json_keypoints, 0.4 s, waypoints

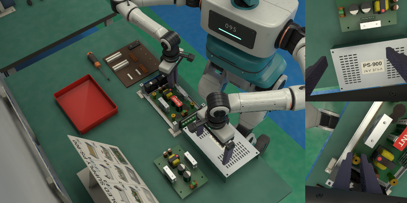R 312 -158 49, 0 0 -100, 99 15 0, 17. L 519 191 167, 0 0 -100, -26 -97 0, 128. Base. Camera 1035 475 1267, -40 -43 -81, -65 75 -8
{"right": {"points": [311.8, -158.5, 168.8, 293.6, -160.8, 48.9, 329.7, -155.1, 48.8]}, "left": {"points": [518.5, 191.3, 287.4, 499.8, 119.9, 167.3, 537.8, 262.9, 167.5]}, "base": [0.0, 0.0, 0.000]}

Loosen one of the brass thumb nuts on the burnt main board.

{"right": {"points": [312.0, -158.5, 168.8, 302.7, -162.7, 48.8, 320.7, -153.2, 48.9]}, "left": {"points": [518.4, 191.3, 287.2, 499.7, 119.9, 167.1, 537.7, 262.9, 167.3]}}
